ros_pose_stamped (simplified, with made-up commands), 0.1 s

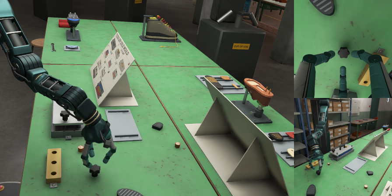R 556 -305 71, 2 -1 -100, -100 -3 -2, 50, tips 0 -33 152, 29 17 152, -29 17 153. Base. Camera 676 -1148 746, 4 90 -44, 99 2 11
pose: {position: {x: 0.5559, y: -0.3052, z: 0.0710}, orientation: {x: -0.718, y: 0.696, z: -0.013, w: 0.003}}
gripper: {position: 0.0505}
thumb: {thumb_x: 0.0000, thumb_y: -0.0333, thumb_z: 0.1525}
index: {index_x: 0.0290, index_y: 0.0168, index_z: 0.1522}
middle: {middle_x: -0.0292, middle_y: 0.0169, middle_z: 0.1527}
base: {forward: 0.0000, left: 0.0000, turn_left: 0.000}

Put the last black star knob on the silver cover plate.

pose: {position: {x: 0.5559, y: -0.3074, z: 0.0619}, orientation: {x: -0.718, y: 0.696, z: -0.002, w: 0.000}}
gripper: {position: 0.0507}
thumb: {thumb_x: 0.0000, thumb_y: -0.0330, thumb_z: 0.1528}
index: {index_x: 0.0299, index_y: 0.0168, index_z: 0.1524}
middle: {middle_x: -0.0296, middle_y: 0.0165, middle_z: 0.1526}
